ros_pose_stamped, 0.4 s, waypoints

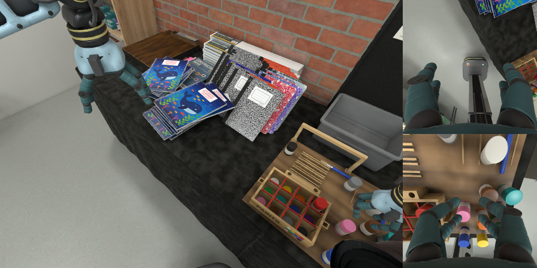R 188 -552 104, 0 1 -100, -81 -59 -1, 31, tips 19 -24 131, 19 24 131, -19 24 131, -19 -23 131. L 503 96 426, 0 0 -100, 0 -100 0, 112, tips 19 66 131, 19 -66 131, -19 -66 131, -19 66 131. Base. Camera 127 -18 718, 62 -13 -78, -21 -98 0
right_pose: {position: {x: 0.1884, y: -0.5517, z: 0.1042}, orientation: {x: -0.891, y: 0.454, z: 0.005, w: 0.006}}
right_gripper: {position: 0.0310}
right_thumb: {thumb_x: 0.0187, thumb_y: -0.0236, thumb_z: 0.1309}
right_index: {index_x: 0.0186, index_y: 0.0237, index_z: 0.1313}
right_middle: {middle_x: -0.0186, middle_y: 0.0237, middle_z: 0.1311}
right_ring: {ring_x: -0.0186, ring_y: -0.0231, ring_z: 0.1313}
left_pose: {position: {x: 0.5030, y: 0.0961, z: 0.4265}, orientation: {x: -1.000, y: 0.000, z: 0.001, w: 0.001}}
left_gripper: {position: 0.1117}
left_thumb: {thumb_x: 0.0186, thumb_y: 0.0661, thumb_z: 0.1310}
left_index: {index_x: 0.0186, index_y: -0.0661, index_z: 0.1310}
left_middle: {middle_x: -0.0186, middle_y: -0.0661, middle_z: 0.1310}
left_ring: {ring_x: -0.0186, ring_y: 0.0661, ring_z: 0.1310}
base: {forward: 0.0000, left: 0.0000, turn_left: 0.000}

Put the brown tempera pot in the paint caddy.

right_pose: {position: {x: 0.1605, y: -0.5847, z: 0.0871}, orientation: {x: -0.891, y: 0.454, z: 0.001, w: 0.003}}
right_gripper: {position: 0.0307}
right_thumb: {thumb_x: 0.0184, thumb_y: -0.0240, thumb_z: 0.1302}
right_index: {index_x: 0.0186, index_y: 0.0234, index_z: 0.1306}
right_middle: {middle_x: -0.0186, middle_y: 0.0236, middle_z: 0.1312}
right_ring: {ring_x: -0.0186, ring_y: -0.0230, ring_z: 0.1314}
left_pose: {position: {x: 0.5032, y: 0.0961, z: 0.4263}, orientation: {x: -1.000, y: 0.000, z: 0.000, w: 0.000}}
base: {forward: 0.0000, left: 0.0000, turn_left: 0.001}
